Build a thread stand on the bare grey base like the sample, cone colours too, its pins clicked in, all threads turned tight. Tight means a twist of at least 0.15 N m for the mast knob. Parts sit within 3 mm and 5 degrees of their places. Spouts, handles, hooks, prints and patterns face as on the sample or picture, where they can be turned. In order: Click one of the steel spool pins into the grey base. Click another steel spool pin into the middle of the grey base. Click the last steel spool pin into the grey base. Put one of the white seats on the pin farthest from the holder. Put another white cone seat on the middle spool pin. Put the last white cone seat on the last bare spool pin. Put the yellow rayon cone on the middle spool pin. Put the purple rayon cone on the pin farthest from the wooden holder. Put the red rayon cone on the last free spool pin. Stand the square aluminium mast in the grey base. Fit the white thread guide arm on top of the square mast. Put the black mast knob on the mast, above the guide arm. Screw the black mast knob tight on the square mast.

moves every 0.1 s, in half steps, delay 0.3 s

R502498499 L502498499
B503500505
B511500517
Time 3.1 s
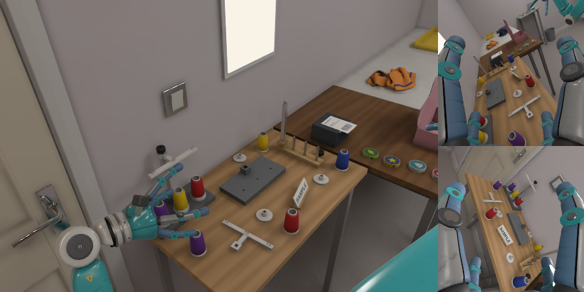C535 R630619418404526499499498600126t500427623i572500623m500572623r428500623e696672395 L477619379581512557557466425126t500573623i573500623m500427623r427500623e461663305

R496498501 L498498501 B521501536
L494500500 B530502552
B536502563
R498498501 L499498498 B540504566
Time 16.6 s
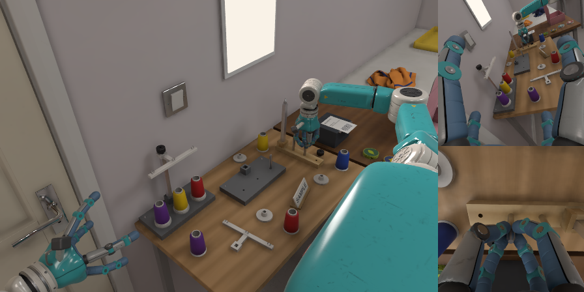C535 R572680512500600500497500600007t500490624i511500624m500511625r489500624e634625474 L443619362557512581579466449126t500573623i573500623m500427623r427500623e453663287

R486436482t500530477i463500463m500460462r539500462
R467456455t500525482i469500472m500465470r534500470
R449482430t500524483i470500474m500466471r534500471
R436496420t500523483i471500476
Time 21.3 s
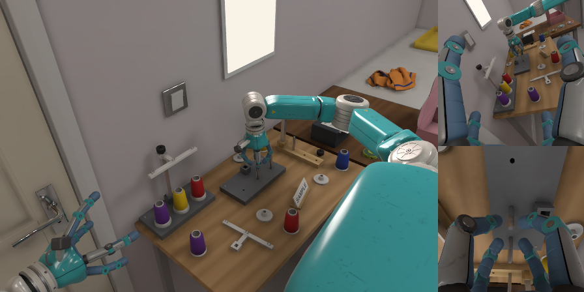C535 R525672482505600502497498600035t500476623i523500623m500524623r476500623e594630478 L443619362557512581579466449126t500573623i573500623m500427623r427500623e453663287

R593496560499500503500
R585496570
R575496580499500503500
R563498589
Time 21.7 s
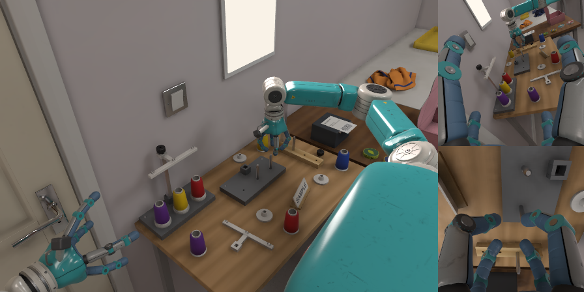C535 R542667491503600502497499600037t500475623i525500623m500525623r474500623e609623479 L443619362557512581579466449126t500573623i573500623m500427623r427500623e453663287

R553500597
R546502594501500502500
R531518563
R517532532501500502500
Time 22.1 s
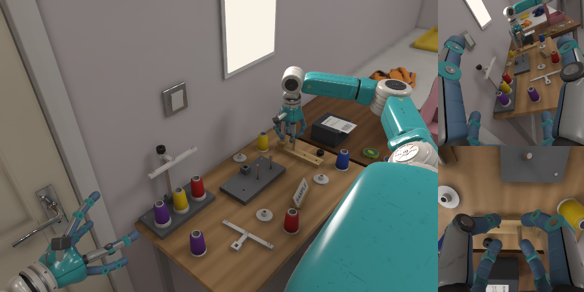C535 R557667509501600500496500600037t500475623i525500623m500525623r474500623e621619478 L443619362557512581579466449126t500573623i573500623m500427623r427500623e453663287

R506524510
hold
hold
hold
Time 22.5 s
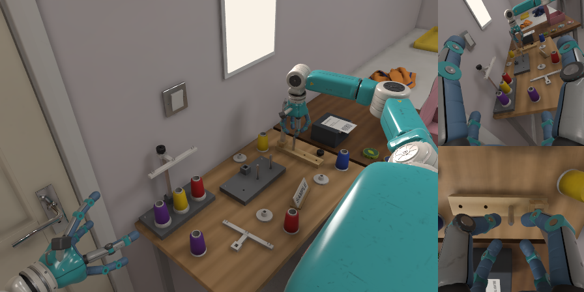C535 R563671521500600500497500600037t500475623i525500623m500525623r474500623e621621478 L443619362557512581579466449126t500573623i573500623m500427623r427500623e453663287

R500508500t500504500i496500500m500496500r504500500
R500520500t500505500m500495500r505500500
R502526499t500505500i495500500r505500500
R502526499t500505500i495500500m500495500r505500500
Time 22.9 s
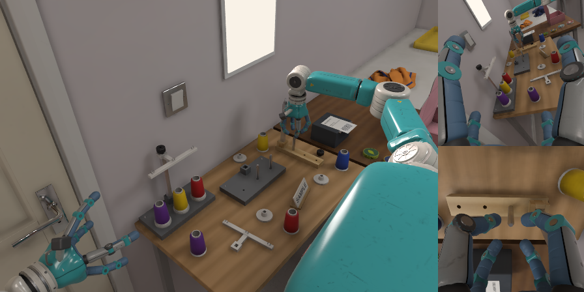C535 R563672521500600501497499600037t500475623i525500623m500525623r474500623e621621478 L443619362557512581579466449126t500573623i573500623m500427623r427500623e453663287

R502524499t500505500i495500500m500495500r505500500
R501520497t500505500i495500500m500495500r505500500
R499512498t500505500i495500500m500495500r506500500
Rt500505500i495500500m500495500r506500500
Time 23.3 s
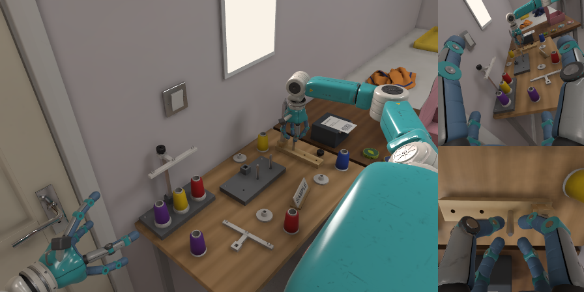C535 R563678521500600501497499600026t500481623i520500623m500520623r480500623e621624478 L443619362557512581579466449126t500573623i573500623m500427623r427500623e453663287

Rt500505500i495500500m500495500r506500500
R502496499t500505500i495500500m500495500r506500500
Rt500505500i495500500m500494500r506500500
R502494499t500505500i495500500m500494500r506500500
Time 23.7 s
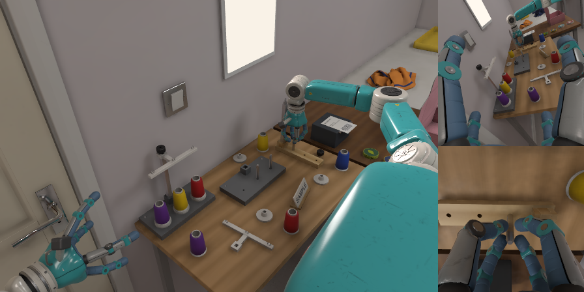C535 R562681521500600501497499600014t500487623i515500623m500515623r486500624e621625478 L443619362557512581579466449126t500573623i573500623m500427623r427500623e453663287

R502478499t500500499i494500500m500499499r503500499
R499458496t500507496i490500495m500489494r512500494
R492440484t500520486i473500479m500471478r529500478
R482436466t500529476i462500461m500460462r540500460
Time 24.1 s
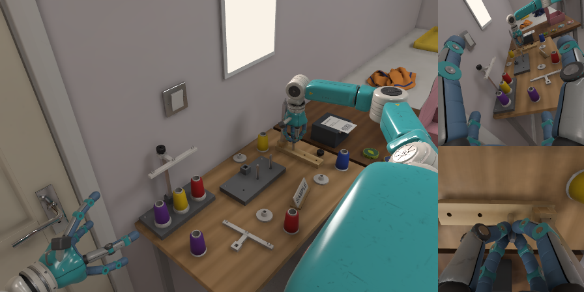C535 R563680521500600500497500600007t500491624i511500624m500511625r490500625e621625478 L443619362557512581579466449126t500573623i573500623m500427623r427500623e453663287

R469454439t500525480i466500468m500464468r536500466
R455476412t500521484i470500474m500466472r533500471
R447488403t500520485m500466471
R440490403498500501500
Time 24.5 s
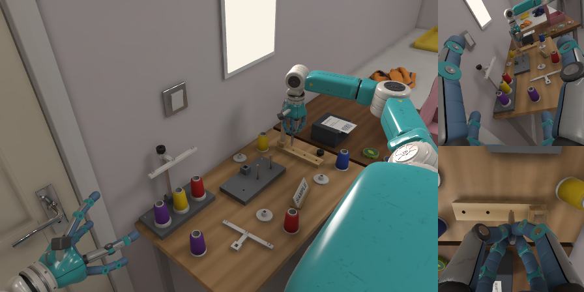C535 R560668516500600501497499600003t500494622i508500622m500510623r492500623e621621478 L443619362557512581579466449126t500573623i573500623m500427623r427500623e453663287

R435490407
R429490414
R422488421
R416488428
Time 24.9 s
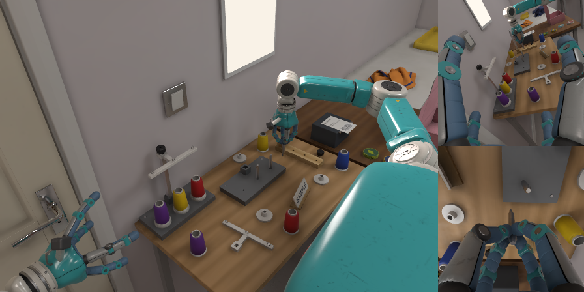C535 R548666496500600501497499600003t500494622i508500622m500511623r492500623e619621478 L443619362557512581579466449126t500573623i573500623m500427623r427500623e453663287

R412488434
R409492437
R413510444
R425530452
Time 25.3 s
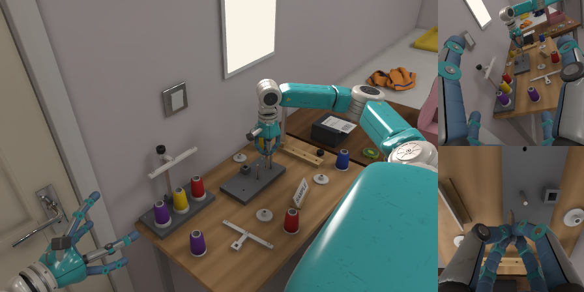C535 R530664480500600500497500600003t500494622i508500622m500510623r492500623e604624479 L443619362557512581579466449126t500573623i573500623m500427623r427500623e453663287

R456544470
R482546488
R499530498
R502508499501500502500t500519486i470501474r533501471
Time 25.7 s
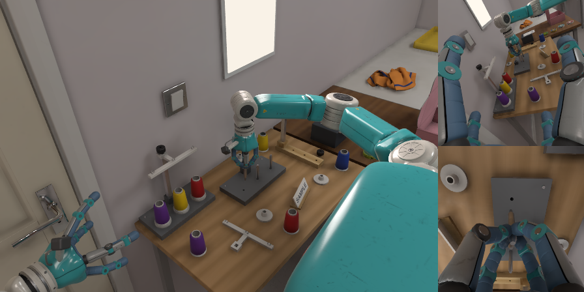C535 R513669469500600500497500600003t500494622i508500622m500510623r492500623e585627476 L443619362557512581579466449126t500573623i573500623m500427623r427500623e453663287

Ri470501474r533501471
Ri470501474m499465470r533501471
Ri470501474m499465470r533501471
Ri470502474m499465470r533502471
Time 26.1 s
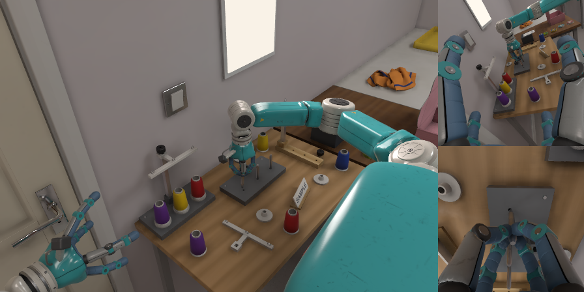C535 R512674468500600500497500600003t500494622i508500622m500510623r492500623e583631476 L443619362557512581579466449126t500573623i573500623m500427623r427500623e453663287

R504500499504500499500i470502474m499465470r533502471
R505506496509500496500i470502474m499465470r533502471
R504510494512500497500i470502474m499465470r533502471
R503512497i470502474m499465470r533502471
R503512497502500499500t500519487i470502474m499465470r533502471
R502514499i470502474m499465470r533502471
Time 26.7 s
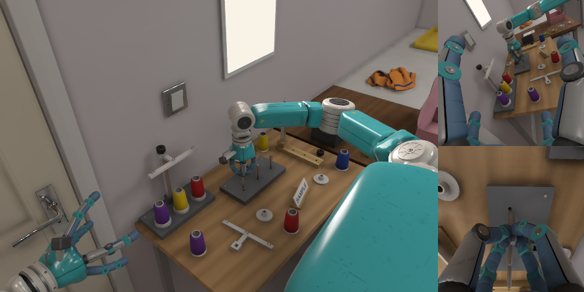C535 R512675468501600503497497600003t500494622i508500622m500510623r492500623e583631475 L443619362557512581579466449126t500573623i573500623m500427623r427500623e453663287

R502518499i470502474m499465470r533502471
R502520499i470502474m499465470r533502471
R501522497t500521485i468502472m499464467r535502468
R501526497t500523482i465502467m499461462r537502463
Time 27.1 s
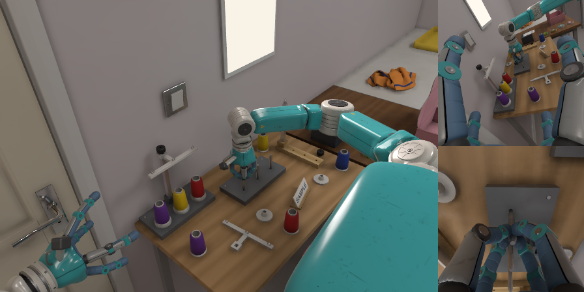C535 R512678468502600506497494600003t500494622i508500622m500510623r492500623e583632475 L443619362557512581579466449126t500573623i573500623m500427623r427500623e453663287

R502524499t500526479i463502462m499459457r539502458
Rt500528475i462500459r540500456
R503518501t500528475
R503506501
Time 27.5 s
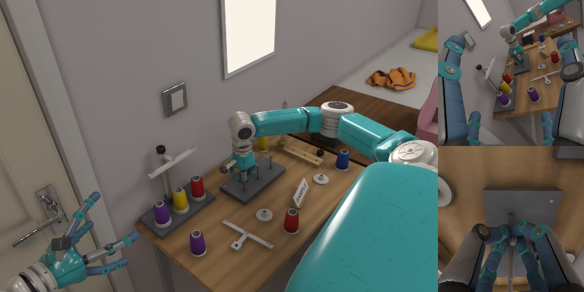C535 R512681468501600507497493600003t500494622i508500622m500510623r492500623e583633475 L443619361557512581579467449126t500573623i573500623m500427623r427500623e453663287

R503502501
R502502499
hold
hold
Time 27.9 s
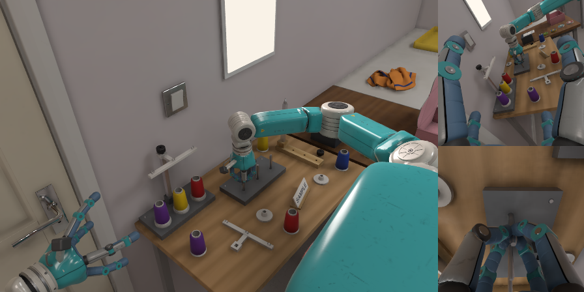C535 R512681468501600507497493600003t500495621i508500622m500511623r492500623e583633475 L443619361557512581579466449126t500573623i573500623m500427623r427500623e453663287

R502500499t500515489i477500483m500474482r525500482
R502498499t500499500i499500500m500499500r501500500
Rt500498500i501500500m500501500r499500500
R502498499t500498500i502500500m500502500r498500500
R502494499t500497499i503500499m500503499r497500499
R502486499t500492500i508500499m500507499r491500499
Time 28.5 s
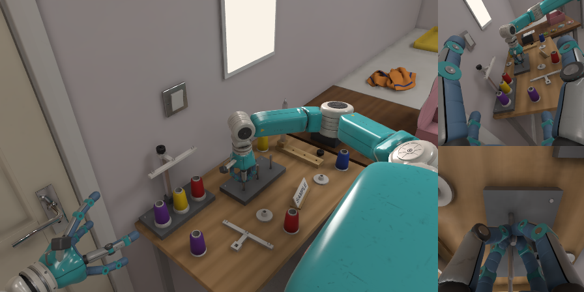C535 R512681468502600507497493600006t500493622i509500623m500512624r491500624e583633475 L443619362557512581579466449126t500573623i573500623m500427623r427500623e453663287

R501462497t500482501i518500500m500516499r482500499
R503444490498502501500t500483502r483500500
R512452471498510501500t500487501m500511500
R528472450496518501500i506500501
R542504432494520502500
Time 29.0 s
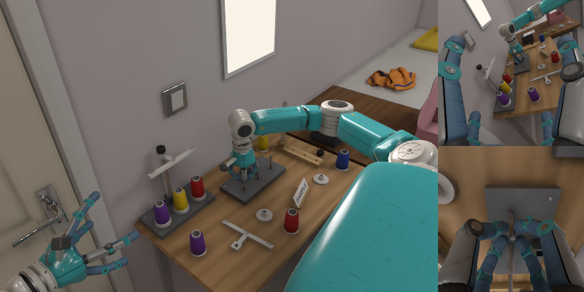C535 R512678467502600506497494600020t500484622i516500622m500518623r484500623e583631475 L443619362557512581579466449126t500573623i573500623m500427623r427500623e453663287

R548532421494520502500
R549546418496518501500
R545548424496518501500
R531548449496516501500
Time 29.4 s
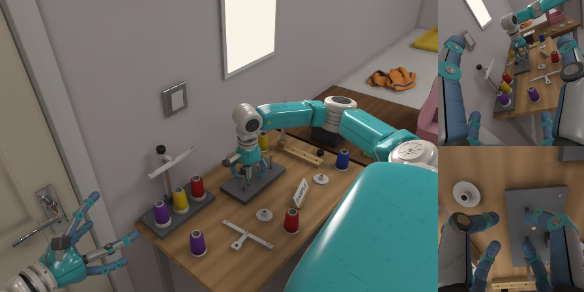C535 R517672458501600504507496600044t500472623i529500623m500529623r471500623e585630476 L443619362557512581579466449126t500573623i573500623m500427623r427500623e453663287

R518542474496510501500
R505524491498506501500
R501508497
hold
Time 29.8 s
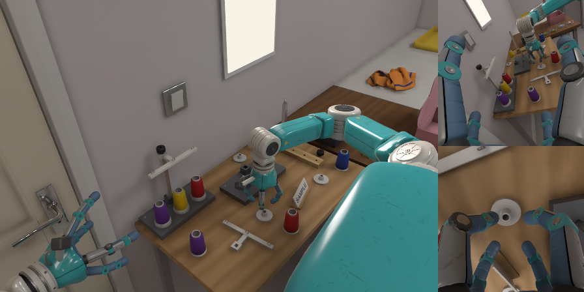C535 R526683443500600501520499598044t500471623i529500623m500529623r471500623e589638476 L443619362557512581579466449126t500573623i573500623m500427623r427500623e453663287

hold
R503506501t500503500i496500500m500496500r504500500
R503514501498498501500t500504500i495500500
R503520501i495500500m500496500r504500500
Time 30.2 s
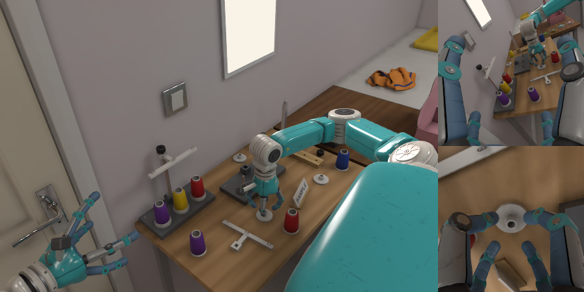C535 R527687442500600500523500597044t500471623i529500623m500529623r471500623e590640476 L443619362557512581579466449126t500573623i573500623m500427623r427500623e453663287

R502520499t500504500i495500500m500496500r504500500
R499518498t500504500i495500500m500496500r504500500
R499516498t500504500i495500500m500496500r504500500
R502508499t500504500i495500500m500496500r504500500
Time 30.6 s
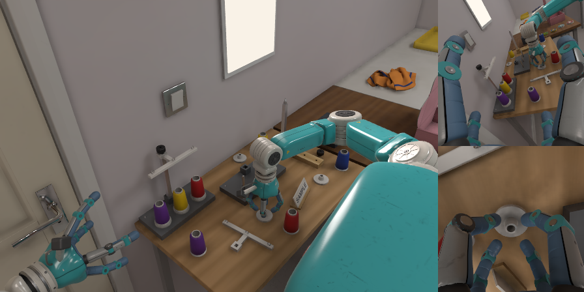C535 R527690442500600499522501597037t500475623i525500623m500525623r475500623e591641475 L443619362557512581579466449126t500573623i573500623m500427623r427500623e453663287

Rt500504500i495500500m500496500r505500500
R502498499t500504500i495500500m500496500
Rt500504500i494500500m500496500r505500500
Rt500504500i494500499m500495500r505500500
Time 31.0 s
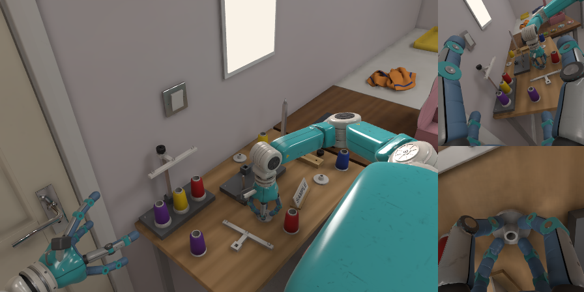C535 R527693442500600499522501597028t500480623i519500623m500521623r479500623e591643475 L443619362557512581579466449126t500573623i573500623m500427623r427500623e453663287

Rt500504500i494500499m500495500r505500500
Rt500504500i494500500m500495500r505500500
R502492499t500504500i499500500m500495500r501500500
R500472500500496500500m500499500
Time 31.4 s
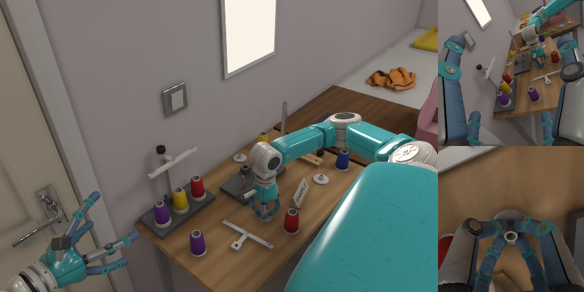C535 R527693442500600499522501597019t500485623i514500623m500517623r484500623e591643475 L443619362557512581579466449126t500573623i573500623m500427623r427500623e453663287

R496448506500492500500t500504498i491500495m500492496r509500496
R483434528500488500500t500509495i483500491m500485491r517500491
R470430555502486499500t500512492i479500487m500480487r522500487
R461432569500484500500m500481489
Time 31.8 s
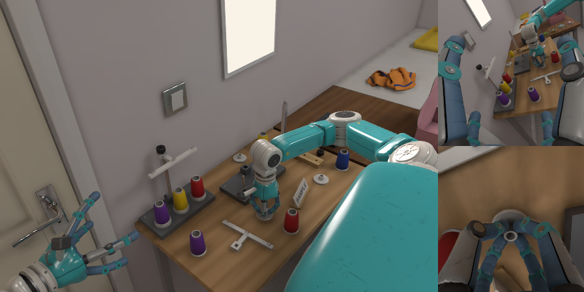C535 R527690442500600499520501598014t500487623i513500624m500515624r484500624e591642475 L443619362557512581579466449126t500573623i573500623m500427623r427500623e453663287

R458436573500484500500i481500488
R457440575500484500500i482500489m500482490r520500488
R460448572502484499500
R472478550503486501500t500511494
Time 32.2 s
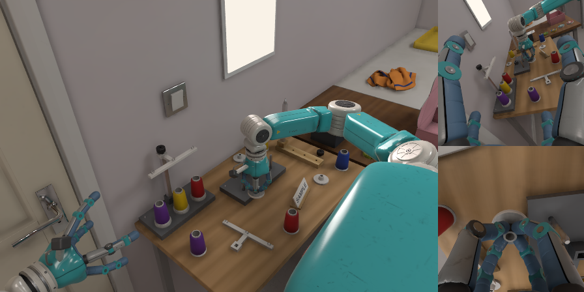C535 R520676454500600499510501600011t500488622i510500623m500513622r486500623e588633477 L443619362557512581579466449126t500573623i573500623m500427623r427500623e453663287

R485510527501488502500
R495516510500492500500
hold
hold
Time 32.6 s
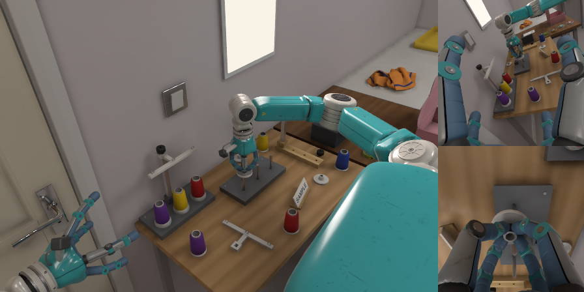C535 R513669467500600500499500600011t500488622i510500623m500513622r486500623e583627476 L443619362557512581579466449126t500573623i573500623m500427623r427500623e453663287

hold
R500502500502500499500
R500510500
R500514500
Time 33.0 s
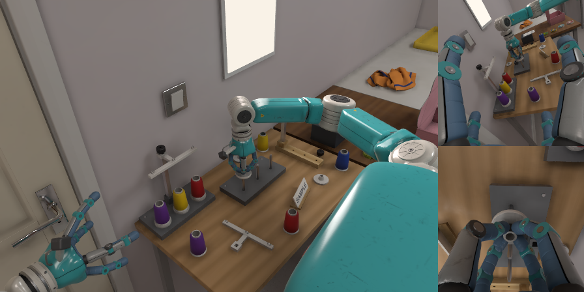C535 R512671468500600500496500600011t500488622i510500623m500513622r486500623e583628476 L443619362557512581579466449126t500573623i573500623m500427623r427500623e453663287

R502518499
R504526499
R501536497
R501540497
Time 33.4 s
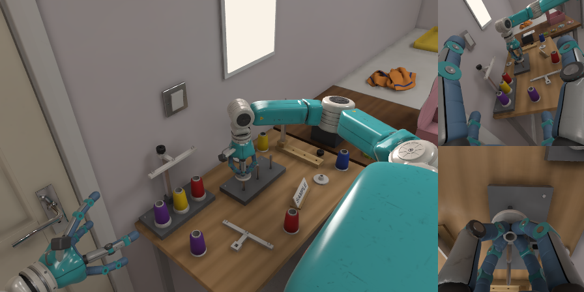C535 R512673468501600500496500600011t500488622i510500623m500513622r486500623e583629476 L443619362557512581579466449126t500573623i573500623m500427623r427500623e453663287

R502542499
R502538499
R502530499
R501520497
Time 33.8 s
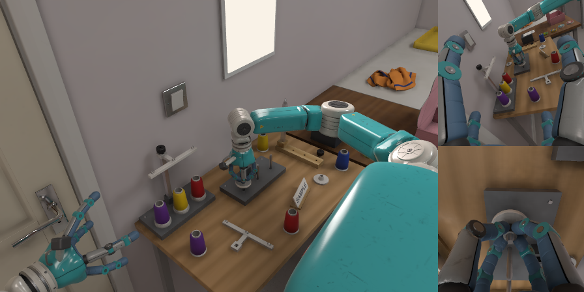C535 R512682468501600500496500600011t500488622i510500623m500513622r486500623e583633475 L443619362557512581579466449126t500573623i573500623m500427623r427500623e453663287

R502512499
R502504499
hold
hold
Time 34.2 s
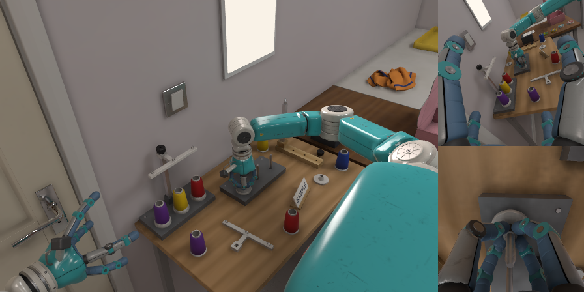C535 R512688468501600500496500600011t500488622i510500623m500513622r486500623e583636475 L443619362557512581579466449126t500573623i573500623m500427623r427500623e453663287

Rt500508496i486500493m499486493r516500492
Rt500503499i495500498m500495498r506500498
R502496499t500499500i501500500m500501500r499500500
Rt500498500i502500500m500502500r498500500
R500494500t500497499i503500499m500503499r497500499
R500484500t500496499i504500499m500504499r496500499
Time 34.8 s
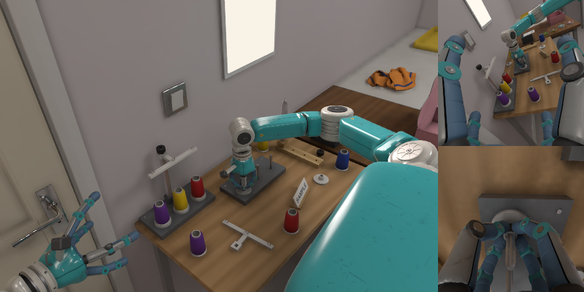C535 R512688468501600500496500600013t500488623i511500623m500514623r485500623e583636475 L443619362557512581579466449126t500573623i573500623m500427623r427500623e453663287

R499462498t500487500i514500500m500512500r488500500
R501438497t500487501i515500501m500512501
R500416500503500501500m500510501
R500410506503500503500
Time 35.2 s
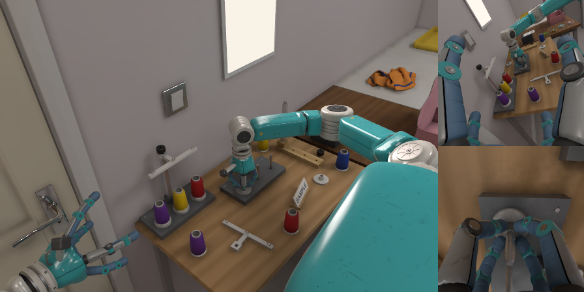C535 R512686468501600500496500600020t500484622i514500622m500517622r482500623e583636475 L443619362557512581579466449126t500573623i573500623m500427623r427500623e453663287

R503444540505502507500
R506486580508502510500t500499500
R508516602510502509500
R508526607510500509500
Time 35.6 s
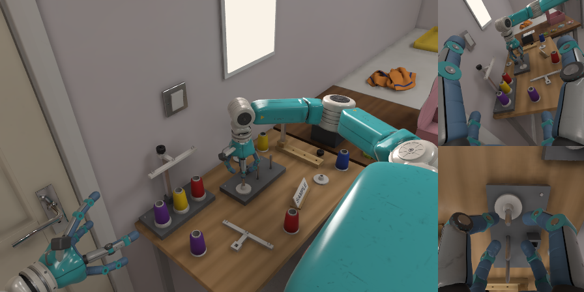C535 R512670469499600502496498600042t500472623i528500623m500528623r472500623e583628476 L443619362557512581579466449126t500573623i573500623m500427623r427500623e453663287

R508530607509500512500
R508532607509502512500
R507532605511502511500
R506536597510500509500
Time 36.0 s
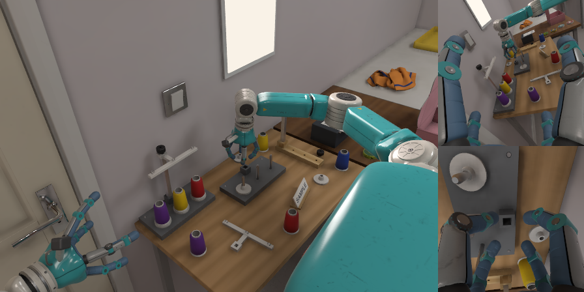C535 R513674491492599509498491600044t500471623i529500623m500528623r472500623e588627477 L443619362557512581579466449126t500573623i573500623m500427623r427500623e453663287

R501538568507500508500
R497540536507502506500
R497524514
hold
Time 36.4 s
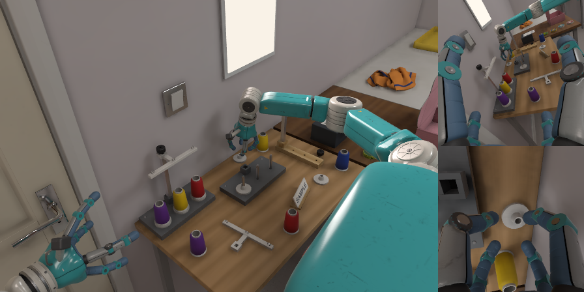C535 R514682513485598515500485599044t500471623i529500623m500528623r472500623e589630477 L443619362557512581579466449126t500573623i573500623m500427623r427500623e453663287

hold
R501496497
R501498497t500504500i495500500m500496500r505500500
R499506498i494500500m500495500r506500500
R497514499501498502500t500504500m500495500
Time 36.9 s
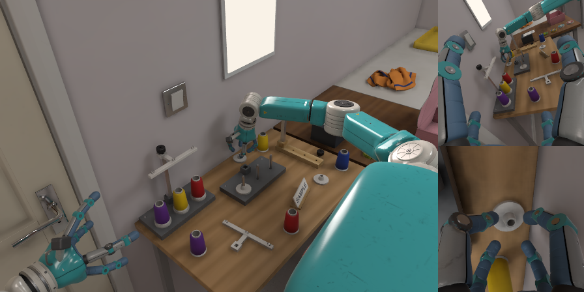C535 R513687516483597517501483599044t500471623i529500623m500528623r472500623e588633476 L443619362557512581579466449126t500573623i573500623m500427623r427500623e453663287

R496520501t500504501i494500500m500495500r506500500
R497522503t500504501i494500500m500495500r506500500
R498520501t500505500i494500500m500495500r506500500
R498516501t500506500i494500500m500495500r506500500
